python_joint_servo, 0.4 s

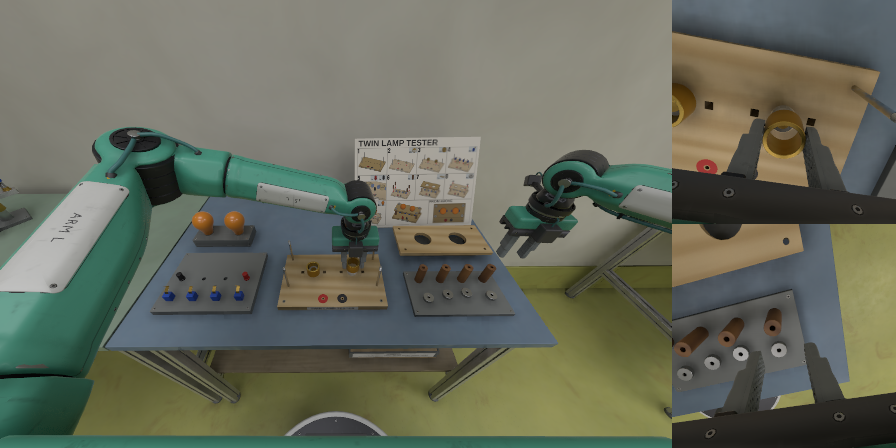R joints 125 73 -125 114 -82 85 -139, 491 -424 141, -1 0 -100, -6 -100 0, 38. L joints 100 11 -109 98 -82 72 -95, 520 -48 60, 0 -1 -100, 1 -100 1, 36. Torso joints 555. Base. Head 0 42. Camera 138 -2 552, 74 0 -67, 0 -100 0
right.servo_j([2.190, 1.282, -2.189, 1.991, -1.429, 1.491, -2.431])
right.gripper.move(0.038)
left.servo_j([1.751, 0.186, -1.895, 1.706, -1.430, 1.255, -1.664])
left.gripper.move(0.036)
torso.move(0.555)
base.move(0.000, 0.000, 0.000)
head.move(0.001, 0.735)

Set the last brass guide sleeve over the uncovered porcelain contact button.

left.servo_j([1.731, 0.182, -1.907, 1.699, -1.449, 1.241, -1.663])
left.gripper.move(0.026)
head.move(-0.002, 0.734)
